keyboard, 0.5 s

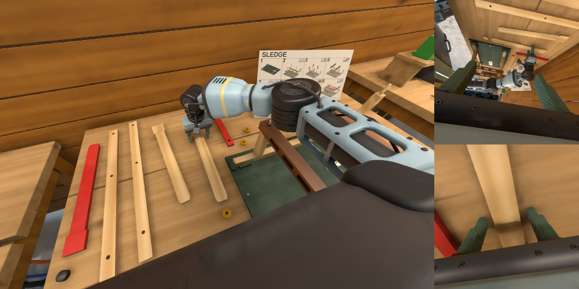R -81 503 431, 0 100 0, -94 0 -34, 68. L -440 144 89, 67 71 24, -34 0 94, 96. Base. Head -20 52. Camera 516, 0 79 62, 100 0 0

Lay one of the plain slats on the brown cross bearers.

R> x36
